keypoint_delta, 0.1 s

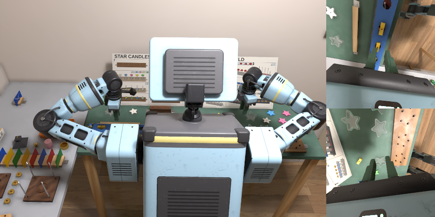R 421 1003 1066, 0 100 -1, 20 -1 -98, 26. L -204 962 972, 0 100 0, -1 0 -100, 21. Base. Camera 1164, 1 68 73, 100 -1 0

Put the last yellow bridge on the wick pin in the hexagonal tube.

R474536540513500502484500501 L460467495500500500500500500 B500500500
